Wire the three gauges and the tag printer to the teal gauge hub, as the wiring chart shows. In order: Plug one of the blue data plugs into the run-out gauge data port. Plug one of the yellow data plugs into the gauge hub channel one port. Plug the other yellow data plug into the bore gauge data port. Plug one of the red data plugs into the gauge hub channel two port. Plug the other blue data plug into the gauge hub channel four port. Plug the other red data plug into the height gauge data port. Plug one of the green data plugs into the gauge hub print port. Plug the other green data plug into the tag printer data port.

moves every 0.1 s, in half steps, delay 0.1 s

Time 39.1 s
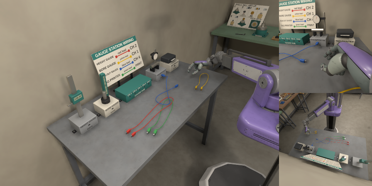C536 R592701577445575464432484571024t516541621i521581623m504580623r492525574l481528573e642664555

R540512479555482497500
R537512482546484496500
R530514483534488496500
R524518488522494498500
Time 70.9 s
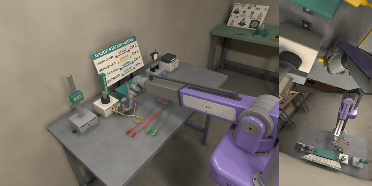C536 R450708488417512446517599497003t513551618i521571623m504568625r492525574l481528573e505668495

R495498507
hold
hold
hold
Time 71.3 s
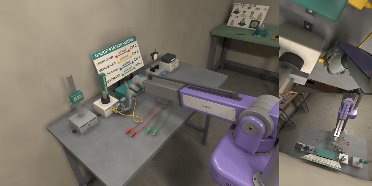C536 R449708489417513446517598497003t512552617i521571623m504569625r492525574l481528573e504668496

R496498505
R491498507
R488500510
R487500512
hold
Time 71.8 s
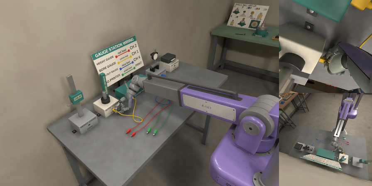C536 R448708490417513446517598496003t510553617i521571623m503570625r492525574l481528573e503668497

Rt512516490
R493496508t516515491
Rt517515490
Rt517515490
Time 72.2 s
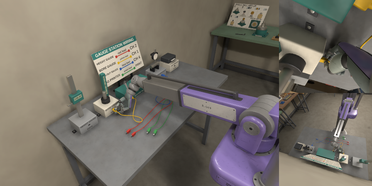C536 R448708490417513445518598496003t511553617i521571623m503571625r492525574l481528573e502668497

Rt516516490
Rt514517489m501487495
hold
R493500508
hold
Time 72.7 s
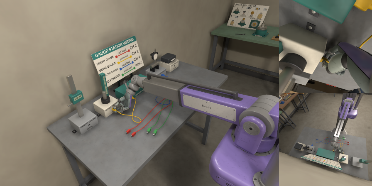C536 R447708491417513446517598496004t518551618i521571623m504569624r492525574l481528573e502668497

R493500508
hold
R497500503
R500500500
R506500496
R508500495
